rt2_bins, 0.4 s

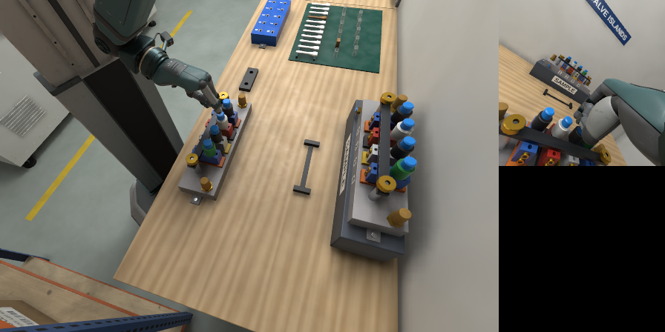R 353 98 132, 41 17 -90, 89 16 43, 0, tips 21 44 80, 17 47 124, 6 44 75. Base. Camera 679 -115 524, -37 34 -86, 73 68 -5

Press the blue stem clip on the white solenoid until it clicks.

0 125 131 118 128 128 131 255 128 128 128 128 128 128 128 128 128 128 128 128
